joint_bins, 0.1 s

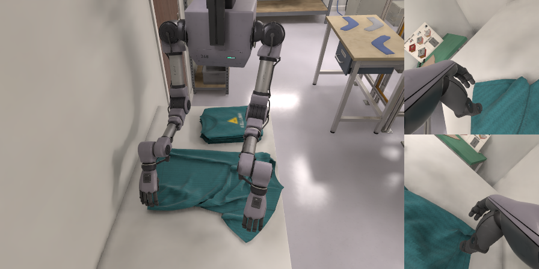R joints 15 -6 79 3 -58 -14, 566 -205 870, -1 0 -100, 98 22 -1, 62, tips 15 8 124, 24 85 125, 5 85 125, -14 86 122, -36 85 110. L joints 21 -5 69 0 -54 -7, 603 213 871, -1 -1 -100, -99 13 1, 48, tips 15 -15 124, 23 -78 125, 5 -78 125, -14 -79 121, -35 -79 110. Torso joints 584. Base. Camera 1183 217 1868, -71 -21 -67, -23 97 -6

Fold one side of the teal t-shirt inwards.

129 128 126 128 129 128 164 128 128 128 128 128 128 128 128 128 128 128 128 128 128 128 129 128 127 128 128 128 128 128 128 128 128 128 128 128 128 128 128 128 128 128 128 128 128 128 128 128
